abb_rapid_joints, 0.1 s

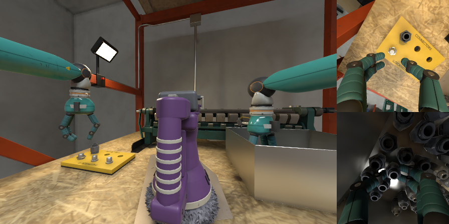R joints 89 59 -79 72 96 -83 100, 568 -291 942, 0 0 -100, 37 -93 0, 21, tips 0 -19 145, 12 21 147, -12 16 145. L joints 94 53 -74 50 -89 89 -51, 628 338 1005, 8 4 -100, 37 -93 -1, 36, tips 0 27 146, 12 -25 146, -12 -26 146. Torso joints 479. Base. Camera 198 1 1105, 100 1 -1, 1 -100 0
T_ROB_R: MoveAbsJ [89.4,58.8,-79.1,71.7,96.3,-83.0,100.0], vmax, fine, tool0;
T_ROB_R: g_MoveTo 20.7;
T_ROB_R: Set_thumb [0.0,-19.2,144.6];
T_ROB_R: Set_index [11.5,21.0,146.6];
T_ROB_R: Set_middle [-11.5,16.3,145.4];
T_ROB_L: MoveAbsJ [93.8,53.2,-73.9,50.4,-88.9,89.1,-51.1], vmax, fine, tool0;
T_ROB_L: g_MoveTo 35.6;
T_ROB_L: Set_thumb [0.0,27.1,145.6];
T_ROB_L: Set_index [11.5,-25.3,146.2];
T_ROB_L: Set_middle [-11.5,-25.9,146.4];
Set_torso [479.0];
Set_base [0.0,0.0,0.0];

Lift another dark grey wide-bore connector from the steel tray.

T_ROB_R: MoveAbsJ [90.2,59.2,-78.8,71.9,96.6,-84.1,100.0], vmax, fine, tool0;
T_ROB_R: g_MoveTo 6.0;
T_ROB_R: Set_thumb [0.0,-3.2,137.7];
T_ROB_R: Set_index [11.5,5.2,140.8];
T_ROB_R: Set_middle [-11.5,6.7,141.6];
T_ROB_L: MoveAbsJ [94.1,53.0,-73.3,49.6,-87.7,90.4,-50.1], vmax, fine, tool0;
T_ROB_L: Set_index [11.5,-25.5,146.1];
T_ROB_L: Set_middle [-11.5,-26.0,146.5];
Set_base [0.1,0.0,0.0];
